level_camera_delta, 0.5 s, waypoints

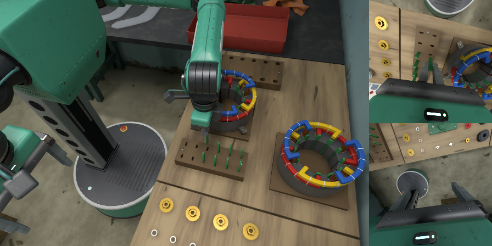R -277 368 137, 0 100 0, -32 0 -95, 110. L 8 578 390, 0 100 0, 29 0 96, 12. Base. Camera 729, -8 81 58, 100 9 0

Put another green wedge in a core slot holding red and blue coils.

R500500500500500500500 L537419582501416501496 B500500500
